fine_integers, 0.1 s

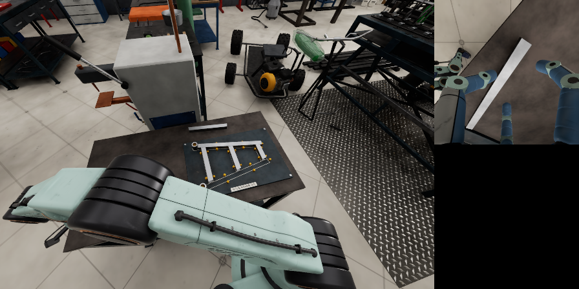R 225 592 889, 1 0 -100, 97 25 1, 79, tips 0 -26 147, 50 29 147, -50 29 147. Base. Camera 42 192 1510, 54 -14 -83, -25 -97 0
22536,59249,88910,19215,24788,66,7868,0,-2614,14654,5011,2925,14691,-5003,2904,14658,0,0,0

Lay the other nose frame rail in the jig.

23111,57294,88854,19252,24775,80,7889,0,-2610,14659,5029,2958,14675,-4949,2912,14649,-9,21,0
